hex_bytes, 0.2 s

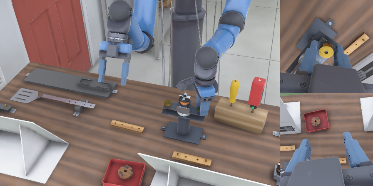R -126 689 905, -16 82 -54, -97 -3 25, 66. L 183 860 937, 0 100 0, 16 0 -99, 35. Base. Camera 1009, -3 64 77, 100 5 0

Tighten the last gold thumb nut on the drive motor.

8008008008008008004C58038018068027FE2CAA13800800800
